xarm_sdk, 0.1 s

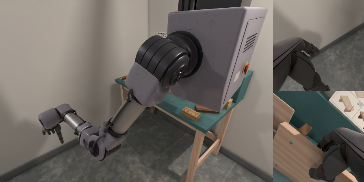R 484 -577 150, -2 -13 -99, -7 -99 13, 44, tips 15 18 124, 23 76 125, 5 76 125, -13 76 121, -34 76 109. L 592 424 88, 0 0 -100, -100 0 0, 96, tips 15 12 123, 26 -105 124, 5 -106 125, -16 -106 122, -40 -102 103. Base. Camera -154 489 669, 65 -60 -47, -70 -72 -4
right.set_servo_cartesian([484.4, -576.5, 149.8, 172.5, 0.3, -4.3])
right.set_gripper_position(387)
right.move_thumb(15.0, 17.6, 124.0)
right.move_index(23.1, 76.2, 125.3)
right.move_middle(5.0, 76.4, 125.4)
right.move_ring(-13.4, 76.3, 121.2)
right.move_little(-34.2, 76.5, 109.2)
left.set_servo_cartesian([592.4, 424.4, 88.4, -180.0, 0.0, -90.0])
left.set_gripper_position(850)
left.move_thumb(15.0, 12.0, 123.1)
left.move_index(25.9, -105.4, 124.4)
left.move_middle(5.0, -106.2, 125.3)
left.move_ring(-16.1, -106.3, 121.7)
left.move_little(-39.7, -102.0, 103.2)
base.move(0.0, 0.0, 0.0)

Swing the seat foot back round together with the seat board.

right.set_servo_cartesian([484.3, -576.0, 153.3, 172.5, 0.3, -4.3])
right.move_thumb(15.2, 17.6, 124.1)
right.move_index(23.2, 77.0, 125.3)
right.move_middle(5.0, 75.6, 125.6)
right.move_ring(-13.3, 75.9, 121.1)
right.move_little(-34.4, 76.6, 109.2)
left.set_servo_cartesian([592.4, 424.4, 88.5, -180.0, 0.0, -90.0])
base.move(0.0, -0.1, 0.0)
